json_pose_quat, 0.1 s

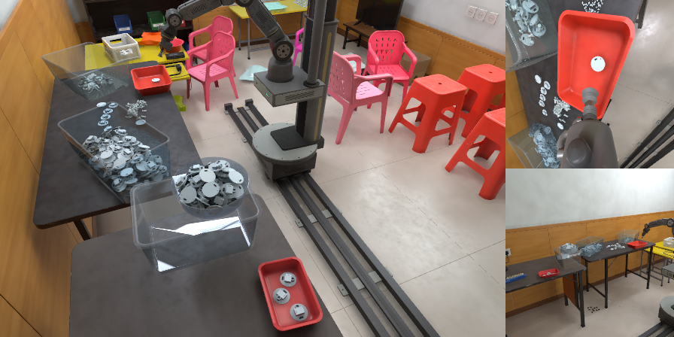R 694 -90 140, 48 -7 -87, -81 -43 -41, 40. Base. Camera 843 1597 769, -27 -71 -65, -93 36 -1
{"arm": {"position": [0.694, -0.090, 0.140], "rotation": [0.103, -0.813, 0.526, -0.229], "gripper": 0.040}, "base": [0.000, 0.000, 0.000]}

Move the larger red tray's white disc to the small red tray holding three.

{"arm": {"position": [0.713, -0.079, 0.120], "rotation": [0.093, -0.843, 0.473, -0.239]}}
